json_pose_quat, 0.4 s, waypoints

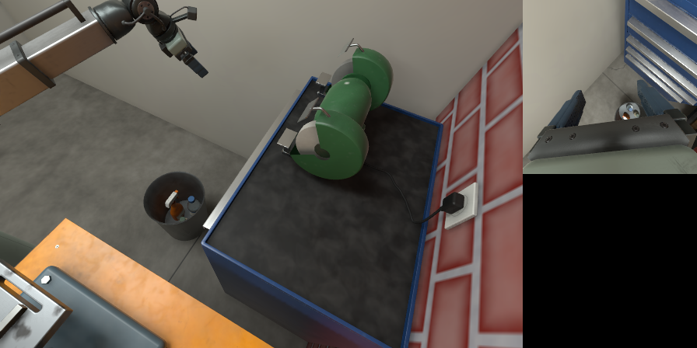R 830 -381 990, 45 -27 -85, -60 -80 -6, 94. Camera 268 -871 1488, 49 20 -85, 46 -89 6
{"arm": {"position": [0.830, -0.381, 0.990], "rotation": [0.059, 0.910, -0.311, 0.267], "gripper": 0.094}}

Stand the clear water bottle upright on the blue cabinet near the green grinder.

{"arm": {"position": [0.771, -0.352, 0.854], "rotation": [0.060, 0.884, -0.323, 0.332]}}
